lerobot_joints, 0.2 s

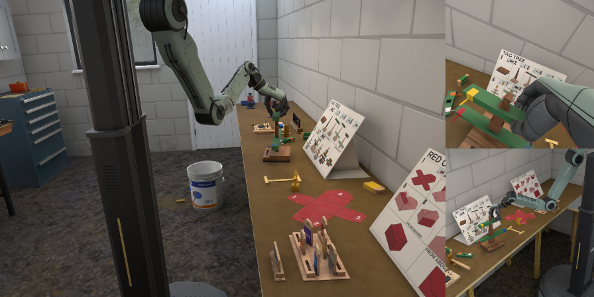R joints -64 25 93 -32 -90 66, 451 527 244, 5 22 -97, 99 -11 3, 24, tips 20 34 148, 30 78 149, 8 78 150, -14 52 68. Torso joints 755. Base. Camera 344 -1049 601, -10 94 -32, 99 9 -6
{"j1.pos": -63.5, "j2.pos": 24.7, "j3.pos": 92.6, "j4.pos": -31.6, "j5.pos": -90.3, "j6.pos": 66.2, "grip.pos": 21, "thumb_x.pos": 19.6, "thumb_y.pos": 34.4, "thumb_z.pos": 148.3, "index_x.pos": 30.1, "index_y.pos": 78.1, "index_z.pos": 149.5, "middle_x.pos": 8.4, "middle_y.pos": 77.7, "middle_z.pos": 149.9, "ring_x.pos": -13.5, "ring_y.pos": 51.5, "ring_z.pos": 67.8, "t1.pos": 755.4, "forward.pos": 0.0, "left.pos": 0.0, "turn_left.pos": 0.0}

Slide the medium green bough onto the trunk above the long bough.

{"j1.pos": -63.6, "j2.pos": 23.2, "j3.pos": 89.8, "j4.pos": -31.7, "j5.pos": -86.5, "j6.pos": 68.6, "grip.pos": 9, "thumb_x.pos": 23.5, "thumb_y.pos": 67.8, "thumb_z.pos": 135.1, "index_x.pos": 28.6, "index_y.pos": 60.6, "index_z.pos": 143.5, "middle_x.pos": 7.3, "middle_y.pos": 59.7, "middle_z.pos": 142.7, "ring_x.pos": -13.5, "ring_y.pos": 50.7, "ring_z.pos": 68.3, "t1.pos": 755.5, "forward.pos": 0.0, "left.pos": 0.0, "turn_left.pos": 0.0}
